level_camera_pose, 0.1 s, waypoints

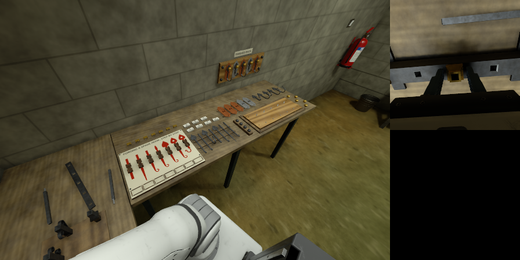R -303 706 -195, 0 100 0, -51 0 86, 44. Base. Camera 774, 0 70 72, 100 0 0
R424677201500600500449500586044 B500500500

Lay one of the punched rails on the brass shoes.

R424669204499600499449500586051
